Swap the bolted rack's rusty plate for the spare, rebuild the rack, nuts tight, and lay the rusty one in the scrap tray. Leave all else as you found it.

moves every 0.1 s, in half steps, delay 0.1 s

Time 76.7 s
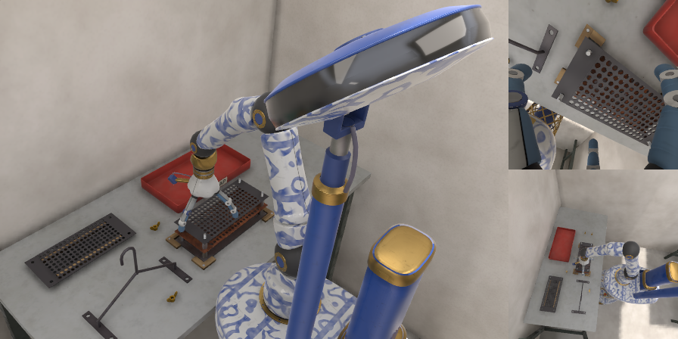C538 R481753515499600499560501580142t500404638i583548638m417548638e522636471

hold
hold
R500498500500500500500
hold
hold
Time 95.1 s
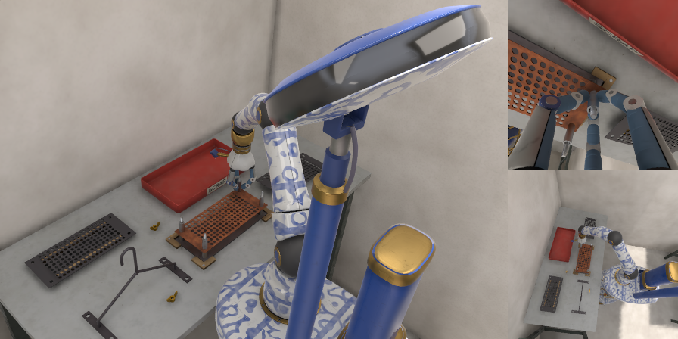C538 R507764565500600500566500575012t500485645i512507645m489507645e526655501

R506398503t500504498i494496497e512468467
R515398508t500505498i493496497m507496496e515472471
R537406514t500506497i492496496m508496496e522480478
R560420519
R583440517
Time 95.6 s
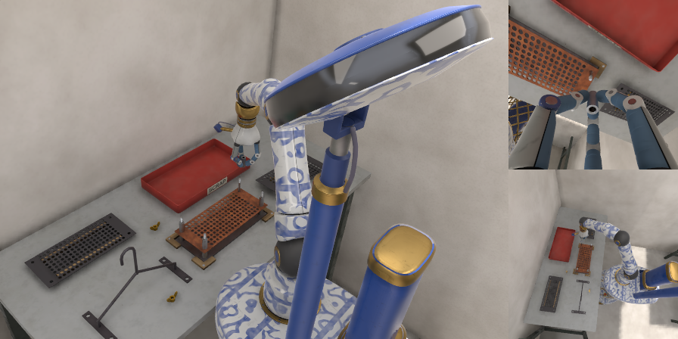C538 R510739566499600500566500575011t500485645i512507645m489506645e531647493

R595462512
R604482501
R606498491
R603516481t500504499i494496497m506497497
R596532472t500502499i496497498m504498498
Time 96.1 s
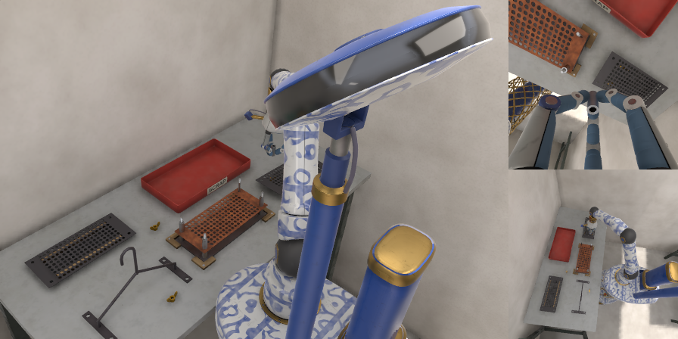C538 R535730568499600500566501575011t500485645i511507645m489506645e540644490

R584552467
R572568466t500504498i494497497m505497497
R554584470t500505497i493496496m506497496
R539596474t500506497i492496496m507496496
R524602479
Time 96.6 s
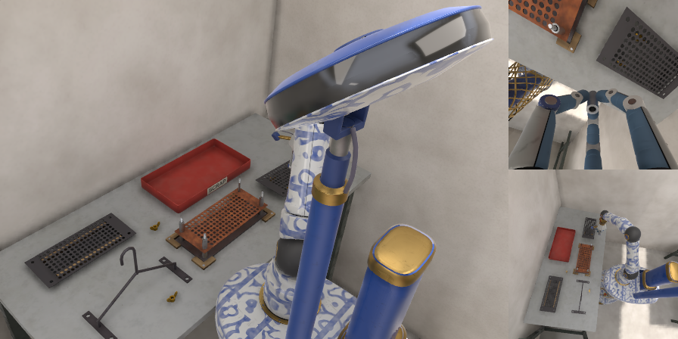C538 R556745560499600500566501575011t500485645i512507645m489506645e547644490

R516602484
R509600489e516536542
R505594494i493495496e516538542
R502576498
R500550498
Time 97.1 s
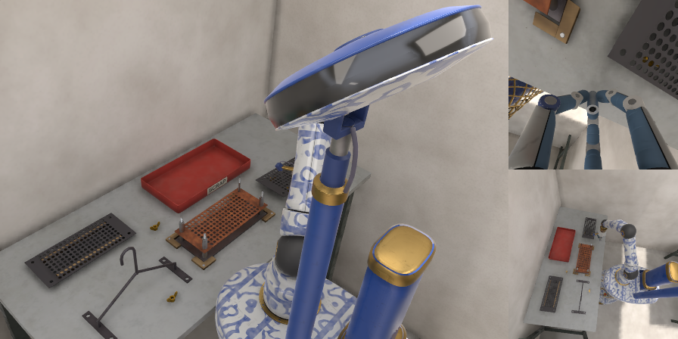C538 R560772557499600500566501575011t500485645i511507645m489506645e551652500

R500524498
R500508500
hold
hold
hold
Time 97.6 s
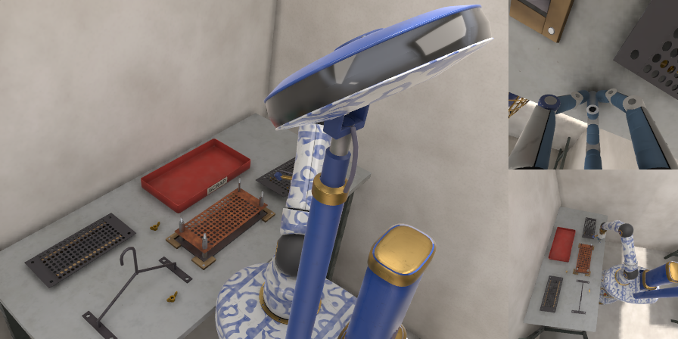C538 R560779557500600500566500575011t500485645i512506645m489506645e552656503

hold
Rt500503499i496498498m504498498
Rt500499500i499500500m501500500
Ri501500500m499500500
Rt500499500i501501500m499501500
Rt500498500i502501500m498501500
Rt500497500i502501500m498502500
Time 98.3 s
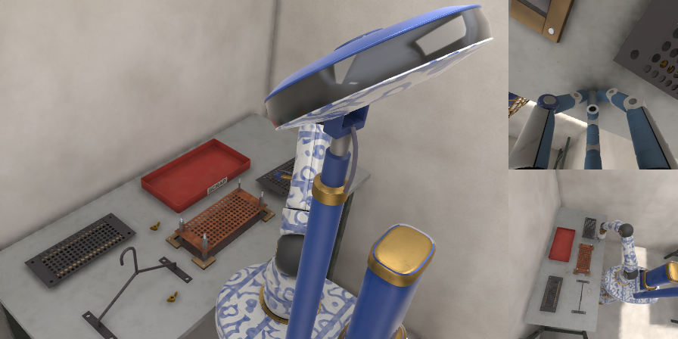C538 R560779557500600500566500575014t500483646i513507646m488507645e552656503

Rt500497500i504502500m496502500
Rt500497500i505503500m495503500
Rt500497501i504503501m495503501
Ri503502501
R500488500
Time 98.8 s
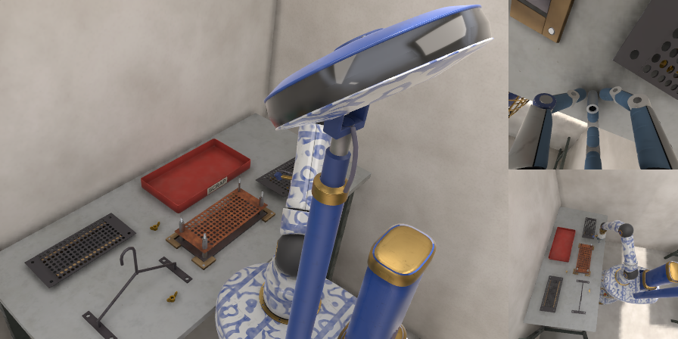C538 R560779557500600500566500575025t500479646i518510646m483510645e552656503

R500468500t500499500m499501501
R494444497
R484424496500496500500
R465418492500490500500
R439428487500486500500
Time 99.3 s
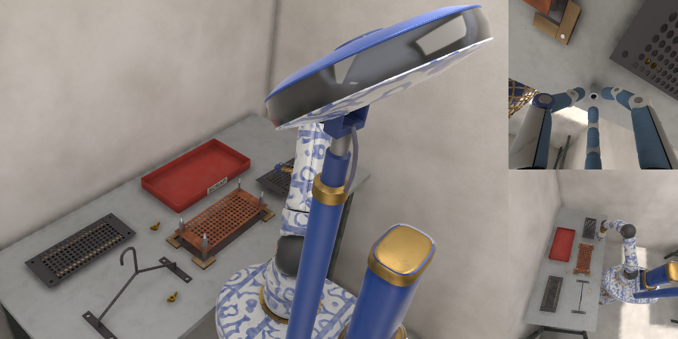C538 R559768556500600500565500576029t500477646i519511646m480511647e550650498

R419440483498482500500
R410450480498480500500
R408460480498480500500
R406470480500482500500
R419492483500484502500
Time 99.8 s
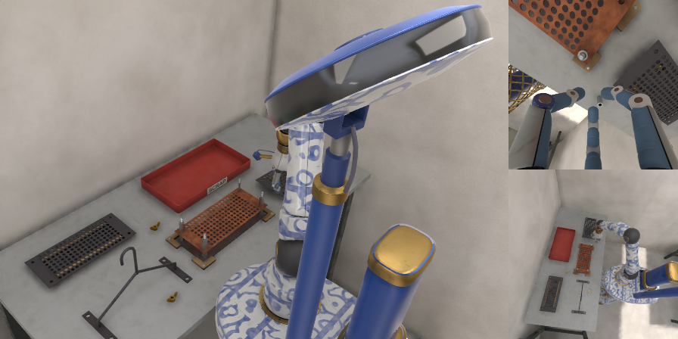C538 R539753552500600500552500585029t500477646i519511646m480511647e541642487

R443522486498490502500
R469552493498494500500
R486572498
R498570500t500504500i497498500m504498500
R502548500t500503499i496498498m504497498
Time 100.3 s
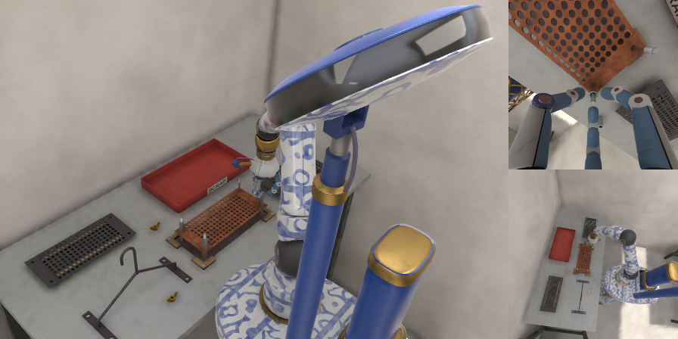C538 R525761549500600500544500590029t500477646i519511646m480511647e536644490

R500526498t500501500i499499500m502499500
R500510498t500501500i499500500m501499500
R500502500t500503499i496498498m505497498
Rt500499500i501500500m501500500
Rt500502499i497498499m504498498
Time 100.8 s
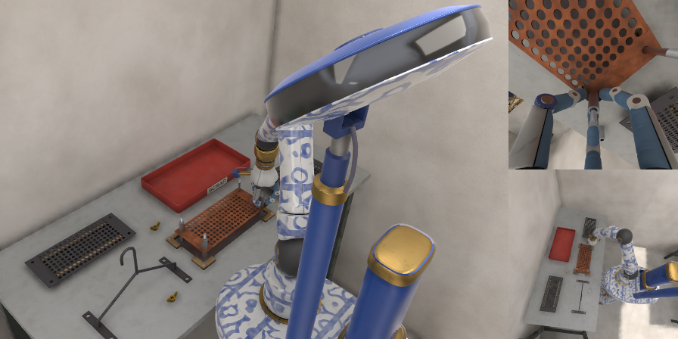C538 R526768549500600500544500590021t500481646i516509646m485509646e535647494

Rt500500501i501501502m499500501
Rt500503501i498499501m502499501
Ri498499501
Rt500504500i496498500
Rt500502499i498499499m502499499
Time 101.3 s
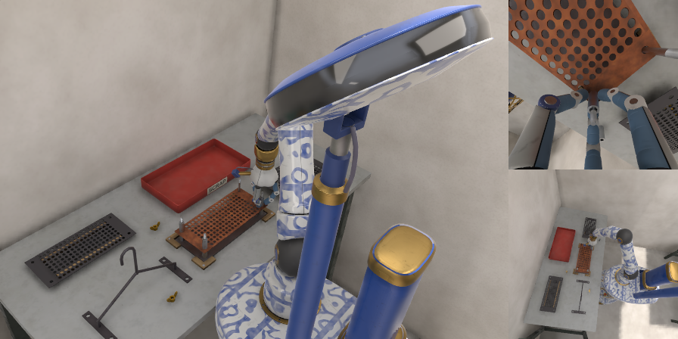C538 R526768549500600500544500590016t500483647i514508646m487508646e535647493

Rt500504498i494497497m506496497
Rt500506497i492495495m509495495
Rt500504498i494496496m507496496
hold
Ri494497497
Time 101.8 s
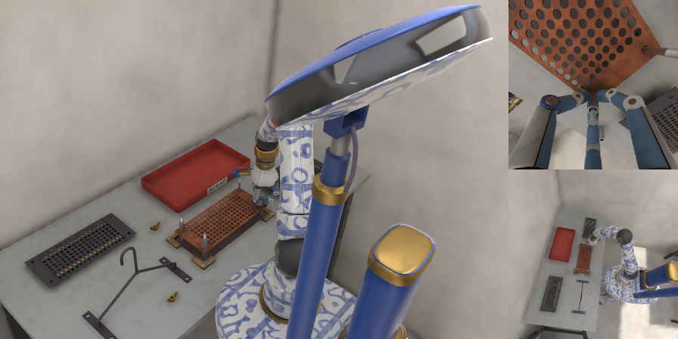C538 R526768549500600500544500590011t500486645i512507645m488506646e535647494

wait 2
R500480500t500504498m507497496e511490489
R500456500
R500424500i493496497m508496496
R500402500
R508390497t500505498i492496496m508496496
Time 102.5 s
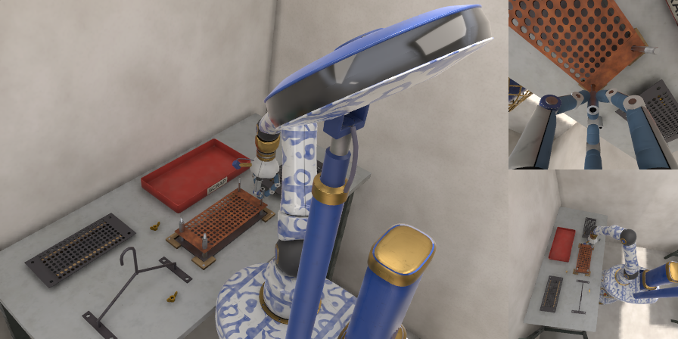C538 R526757549500600500544500590011t500486645i512507645m488507645e537643489

R521390494
R540406488
R554434486t500506497
R562490483
R566542481
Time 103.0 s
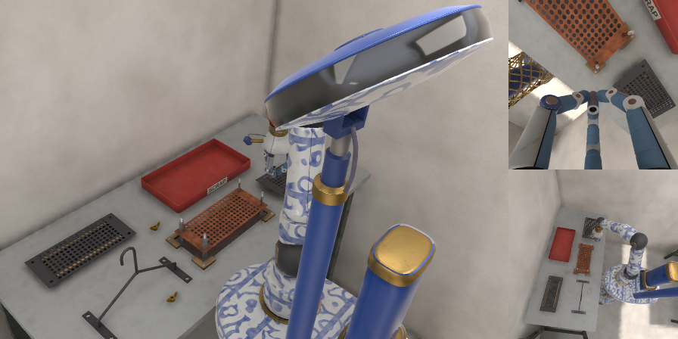C538 R535734546500600500544500590011t500486645i512507645m489506645e540635474

R556582484
R544600487500500500500
R535608490
R529608491
R521606494
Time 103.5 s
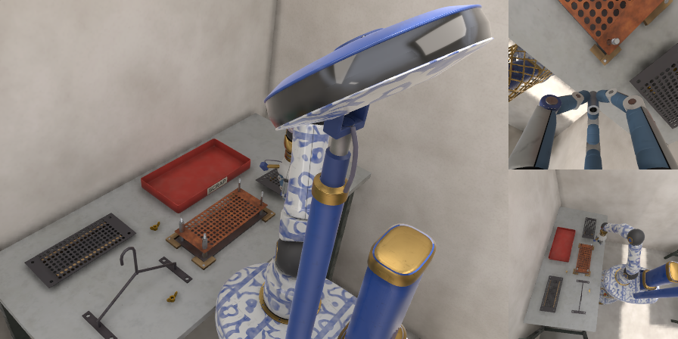C538 R547758543500600500544500590011t500486645i512507645m489507645e544639482

R515602496
R508580497
R502554496
R500526498
R500508500
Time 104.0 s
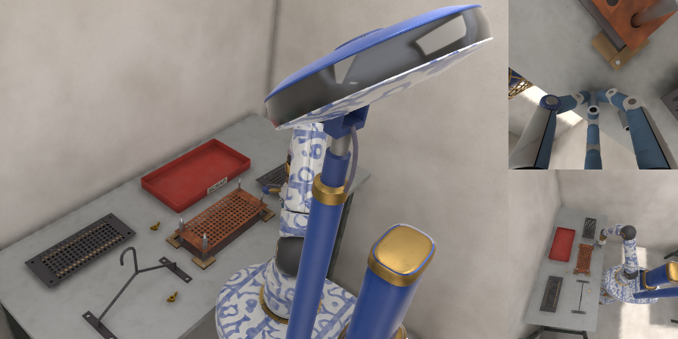C538 R550779541500600500544500590011t500486645i512507645m489507645e546648496

Ri491495495
hold
Rt500504498i493497496m506497497
Rt500501499i498499499m502499499
Rt500499500i501500500m499500500
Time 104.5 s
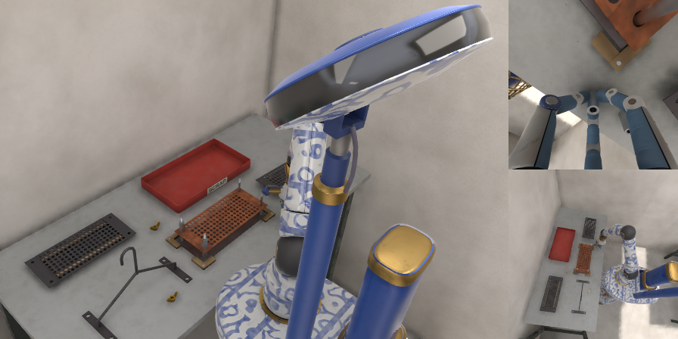C538 R550779542500600500544500590011t500486645i512507645m488507645e546649497

Rt500499500i501501500m499501500
Rt500498500i502501500m499501500
Rt500498500i502501500m498501500
Rt500495500i504503500m495503500
Rt500495501i505503501m495503501
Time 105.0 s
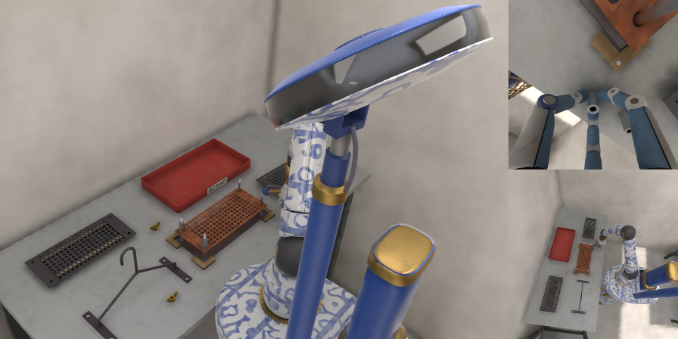C538 R550779542500600500544500590017t500483645i515508646m486508646e546649497

Rt500496501m496503501
Rt500497501m497502501
R500496500
R500478500e506488485
R498454498
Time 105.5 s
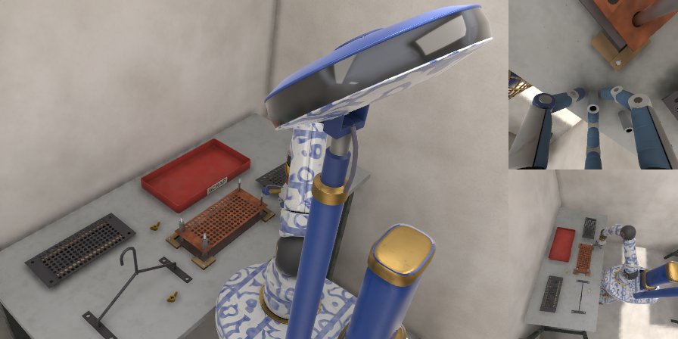C538 R550778542500600500544500590028t500477646i519511646m481511647e546649496

R487434491
R468428480
R441438465
R423452451
R412462444
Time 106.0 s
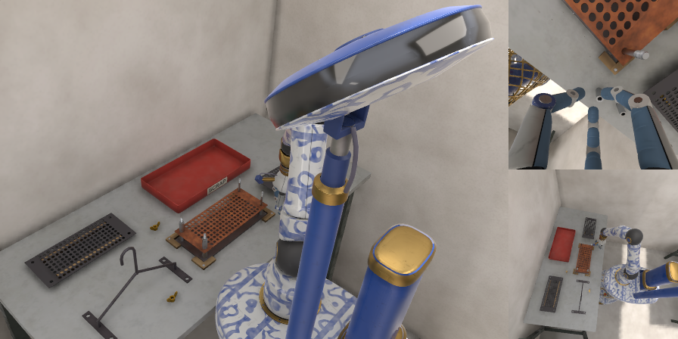C538 R541763536500600501544500590029t500477646i519511647m480511647e543640484

R410468442
R408472442i501501500
R408476442
R406478442
R406480440
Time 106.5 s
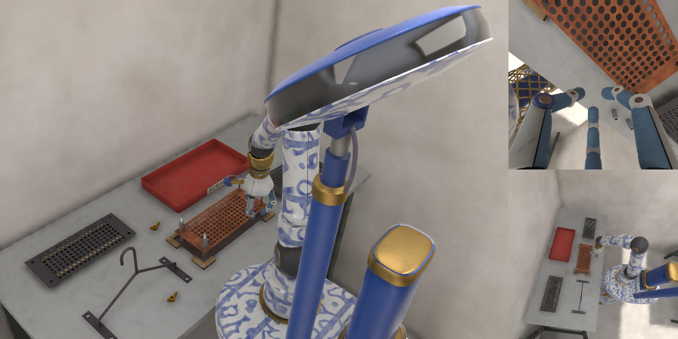C538 R518755521500600500544499590029t500477646i520512647m480511647e535633469

R406482440
R408484440
R406488442
R408496444
R423514451
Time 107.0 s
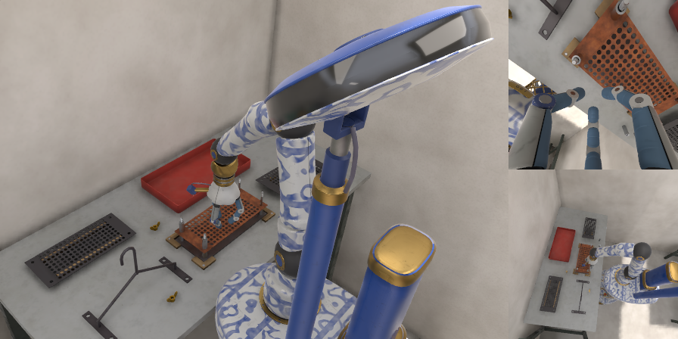C538 R493751505501600500544499590030t500477646i520512647m480511647e531631460

R442536462
R468560480e465520544
R489574495t500503500i498498500m502498500
R500566500t500501499i498499499m502499499
R500544500t500505498i494496497m507496497
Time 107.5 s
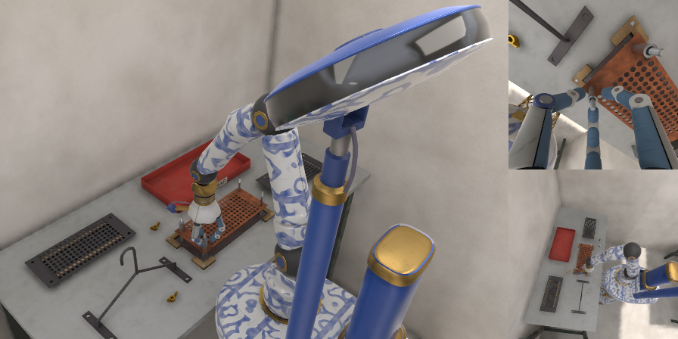C538 R483764498501600500545500590027t500479646i519511647m481511647e522635468

R500520500t500503500i497498500m502499500
Rt500502500i498499499m502499499
Rt500504499i495497498m505497498
Rt500502501i498499501m502499501
Rt500502501
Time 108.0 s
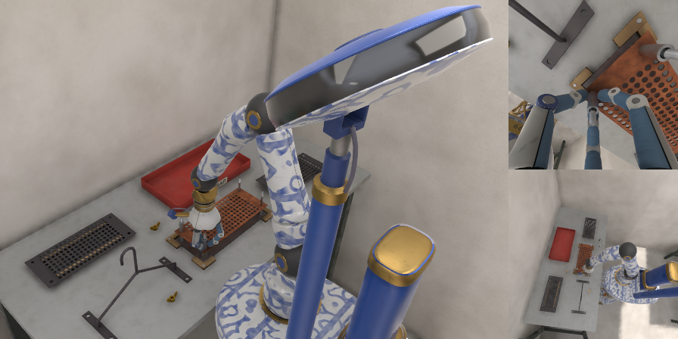C538 R483768498500600500544500590016t500484645i513508644m486508645e518638471

Rt500502501i500500502m496502501
Rt500501500i499500500m501499500
Rt500504498i495497497m507496497
Rt500506497i492495496m510494496
Rt500505498i494496497m507496497
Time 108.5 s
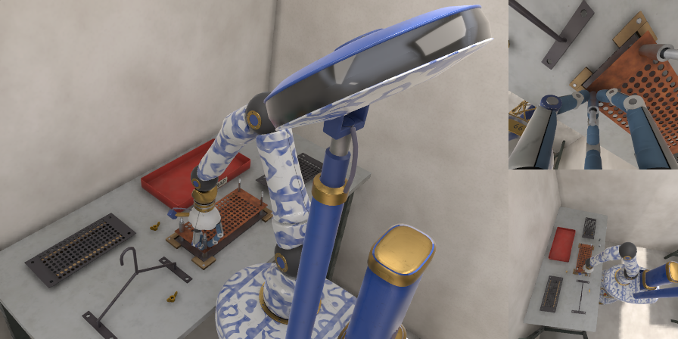C538 R483768498500600500544500590012t500486646i512507645m487507646e518638471

hold
hold
hold
R500480500i495498498
R500458500
R500430500
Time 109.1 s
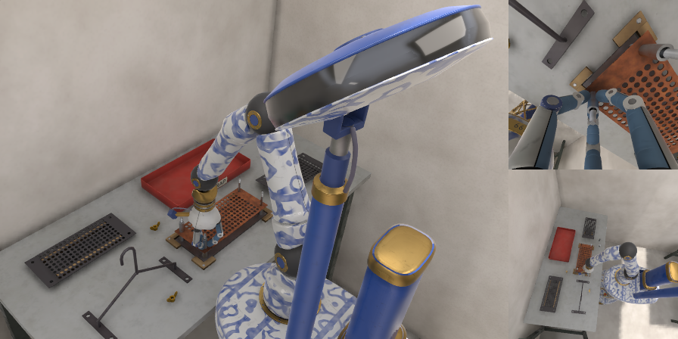C538 R483767498500600500544500590012t500487646i512507645m487507646e519637471

R502410502i493497497m508496496
R511398505i494497497
R523396511t500505498i493496497
R536400518t500506497i492496496m509495495
R552406526i491495495m510495495
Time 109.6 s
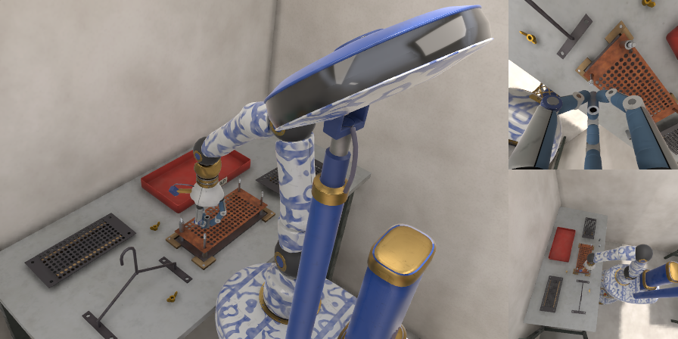C538 R485744499500600500544500590011t500487646i512507646m487507646e531630455

R567422533
R578440539
R590470542
R594502544
R590534544
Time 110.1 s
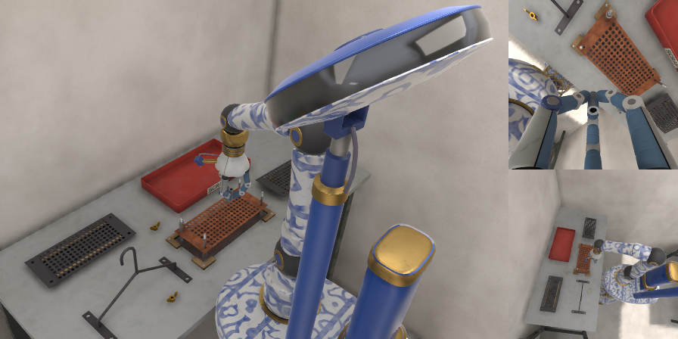C538 R503726508499600500544501590011t500487646i512506645m488507646e540629444

R584558541
R575574534
R565584529
R556592526
R550596523
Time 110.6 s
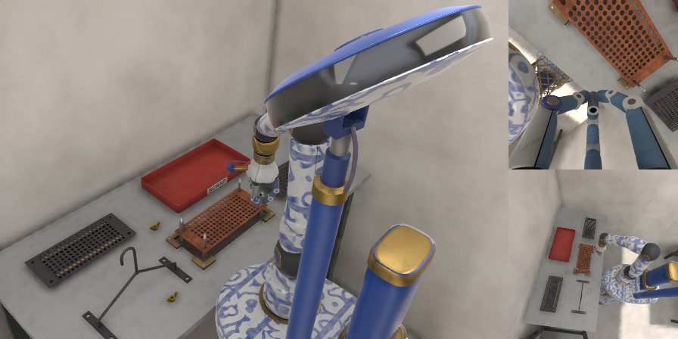C538 R523741518499600499544501590011t500487646i512506645m488507646e539630455

R544600521
R538604516
R531602513
R523596511
R513576505
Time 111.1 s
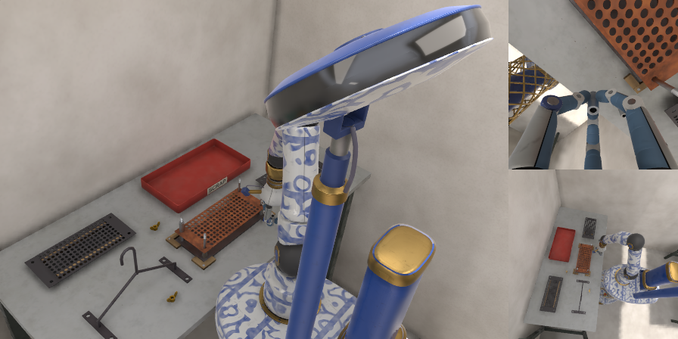C538 R534767523500600499544501590011t500487646i512506645m488507646e536637478

R504552500
R500526498
R500508500
Rt500503499i495498498m507497497
hold
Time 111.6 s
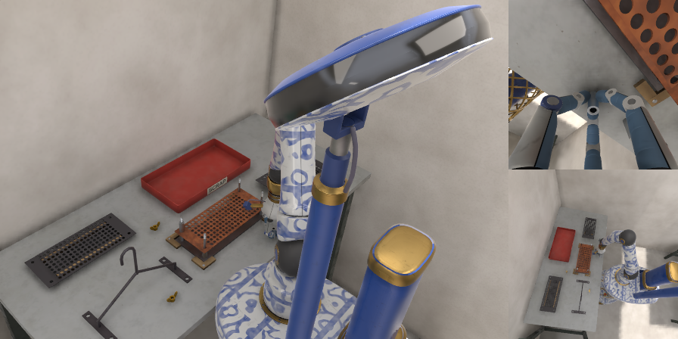C538 R536779524500600500544500590011t500487646i512506645m488507646e536643489

Rt500503499i496499498m505498498
Rt500501499i498499499m502499499
Rt500500499i500500499m499500500
Rt500499500i501500500m499501500
Rt500498500i501501500m499501500
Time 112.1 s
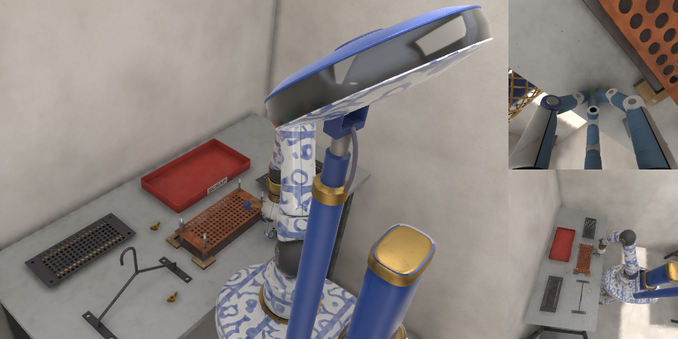C538 R536779524500600500544500590013t500486646i512507646m487507646e536643489

Rt500498500i502501500m498501500
Rt500494500i505503500m495503500
Rt500494500i505503500
Rt500495501i505503501
hold
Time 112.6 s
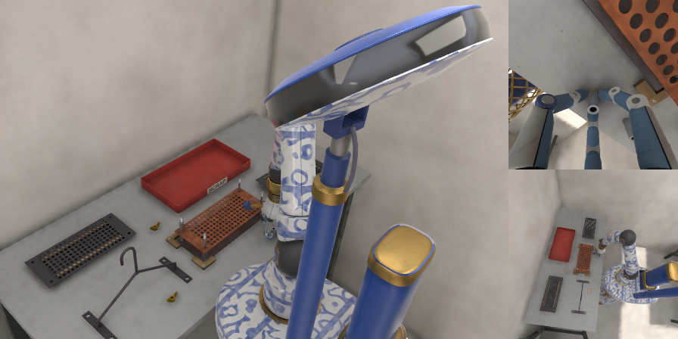C538 R536779524500600500544500590024t500480646i517509646m482510646e536643489

R500496500m499501500
R500480500t500499500e508488483
R498458500
R488438499
R470430497
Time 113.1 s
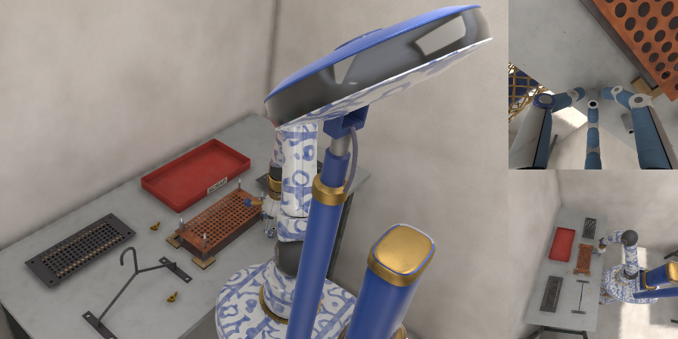C538 R536775524500600500545500590029t500477647i520511646m480511646e537641485

R445438492
R421450489
R403460489
R399468489
R399472487
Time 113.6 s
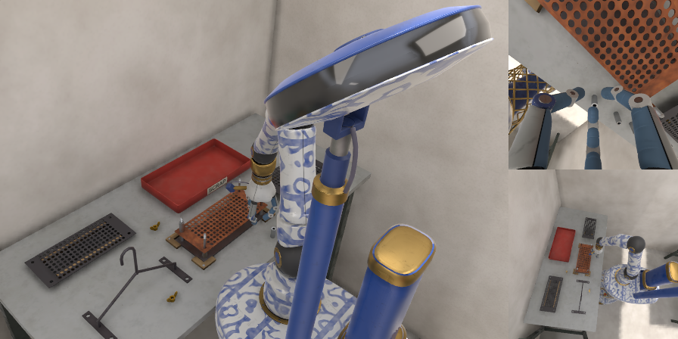C538 R519760522500600500544500590029t500477647i520511646m480511646e532635471

R399474487
R399478487
R397480487
R397482487
R397484487
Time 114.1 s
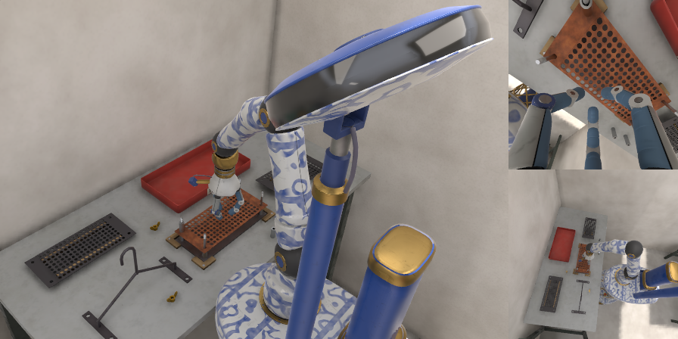C538 R493753518501600500544500590029t500477647i520511646m480511646e525635469

R397490487
R401498487
R421520489
R445542492
R472562497e468528533
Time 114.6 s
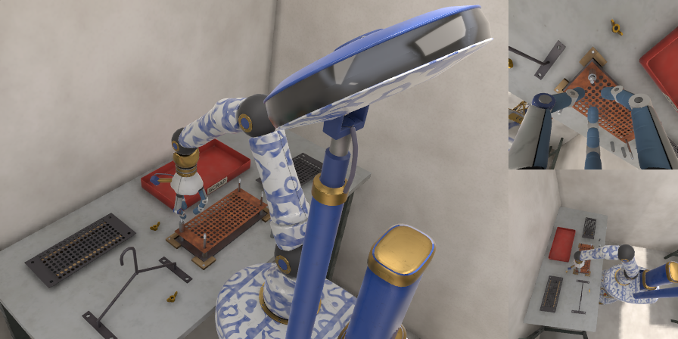C538 R467752514501600500544500590029t500477647i520511646m480511646e513639471

R492572499t500503500i498499500m502499500
R502560500t500502499i498499499
R502536500t500505498i493497497m506497497
R502516500t500503500i498499500m503499500
Rt500502500i498499500m502499500
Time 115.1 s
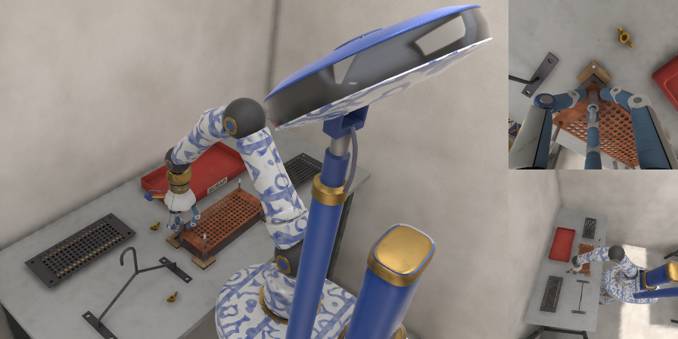C538 R463767514500600500544500590023t500480646i517510645m483510646e506646478

Rt500504499i495497498m505497498
Rt500502501i498499501m502499501
Rt500502501i499499501m502499501
Rt500502501i499499502m496502502
Rt500502499i498499499m502499499
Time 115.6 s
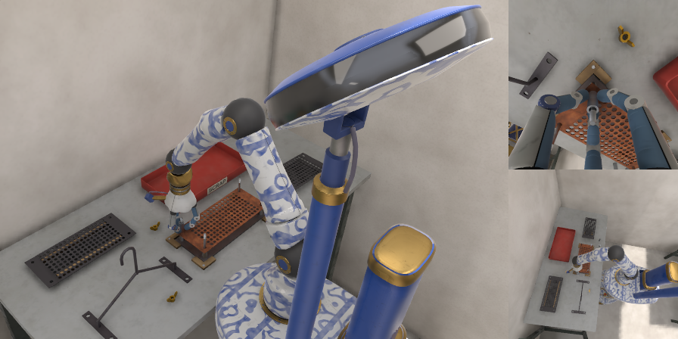C538 R464768514500600500544500590016t500484646i513508646m486508646e506646478

Rt500505498i494496497m507496497
Rt500507497i491495495m511494495
Rt500505498i494496497m507496497
hold
Ri493497497
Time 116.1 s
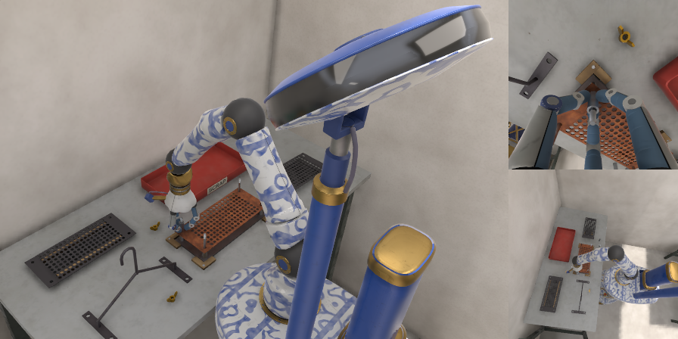C538 R464768514500600500544500590011t500486646i512506646m488507646e506646478

hold
Rt500505498m507496497
R500496500
R500482500i493496496m508496496
R500462500
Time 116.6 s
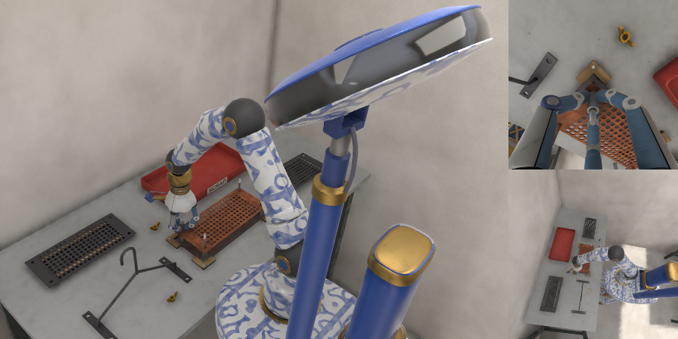C538 R464768514500600500544500590011t500487646i512507646m488507646e506646478

R500434500i492496496
R498410500t500506497
R492398495i491496496m509495495
R481398490t500507497i491495495
R456418477m510495495
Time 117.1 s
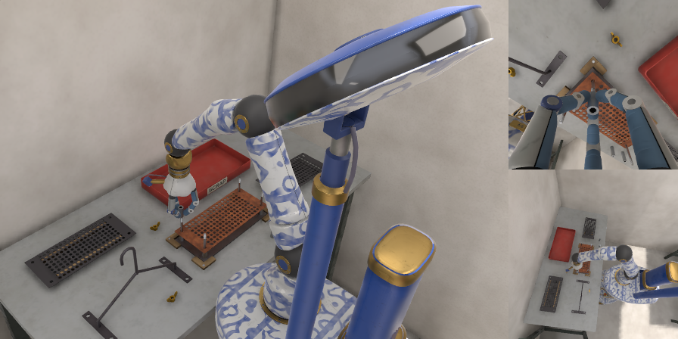C538 R463750514500600500544500590011t500487646i512506646m488507646e513639471

R431446464
R420494459
R422534459
R437570469
R458590479
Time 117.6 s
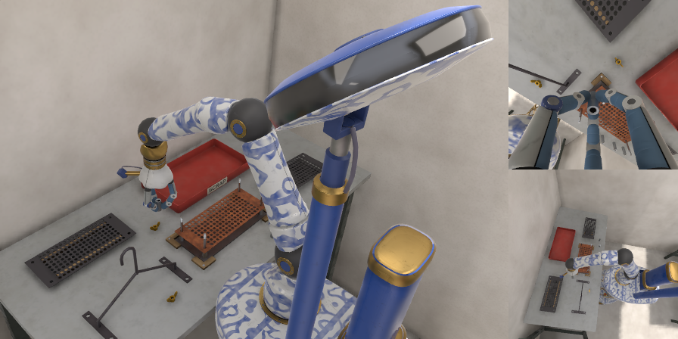C538 R447741505500600500544500590011t500487646i512506646m488507646e507640467

R477602487
R487606493
R494604495
R498596498e465542528
R500576500
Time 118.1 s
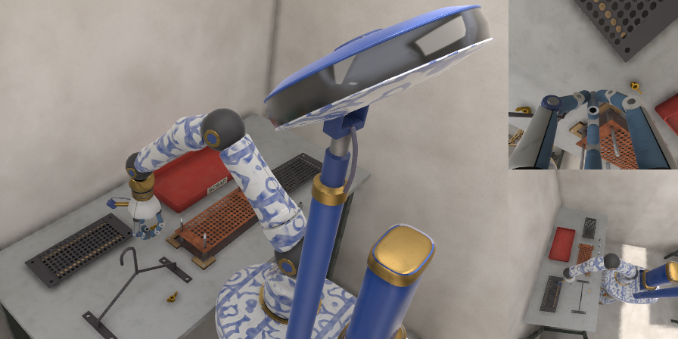C538 R440767502501600499544500590011t500487646i512506646m488507646e494651473

R502554500
R502526498
hold
Ri491496496
hold
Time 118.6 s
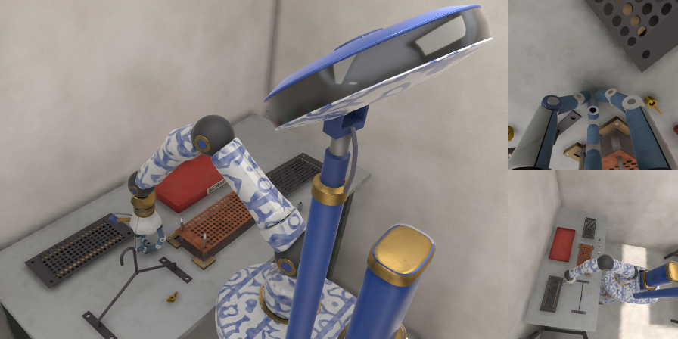C538 R440779501500600500544500590011t500487646i512506646m488507646e489657477

R500500502t500505497i493497496m507496496
Rt500502499i497499499m502498499
R500500500t500499500i501500500m499500500
Rt500499500m499501500
Rt500498500i502501500m499501500
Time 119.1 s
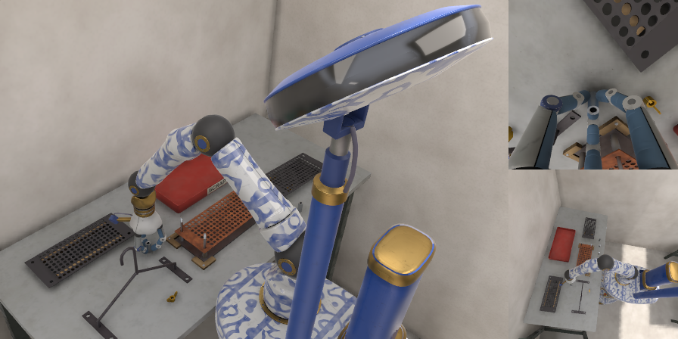C538 R440779502500600500544500590013t500486646i512507646m487507646e489657477

Rt500498500i502501500m498501500
Rt500494500i505503500m495503500
Rt500494500i505503500m495503500
Rt500495500i504503500
Ri503502500
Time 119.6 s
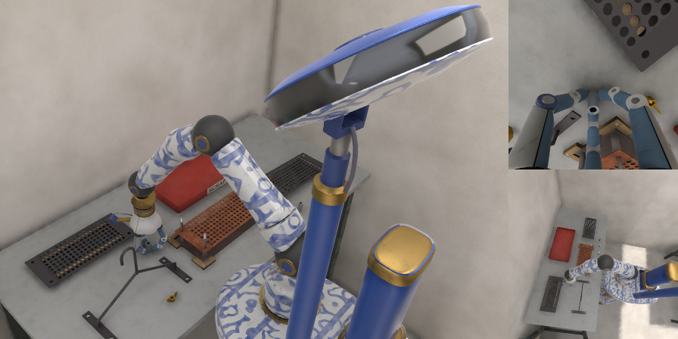C538 R440779501500600500544500590024t500480646i517509646m482510646e489657477

R500496500
R500480500t500499501
R500464500t500496501i503502501m497502501
R502452500t500491500i508505500m492505500
R504450502500502500500t500486500i512507500m487507500
